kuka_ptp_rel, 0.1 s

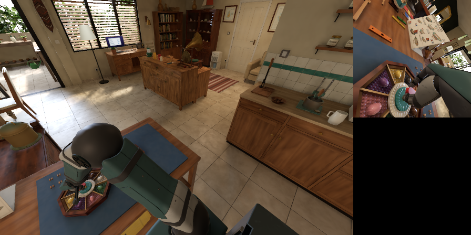R joints -27 35 111 -5 -24, 572 263 947, 18 -18 -97, 69 72 -1, 7, tips 16 32 124, 15 63 125, 7 45 63. Torso joints 685. Base. Camera 3 113 1650, 57 -55 -61, -70 -72 0

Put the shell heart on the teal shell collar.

PTP_REL {A1 0.13, A2 0.08, A3 0.11, A4 -0.60, A5 0.17}
GRIP(0.0)
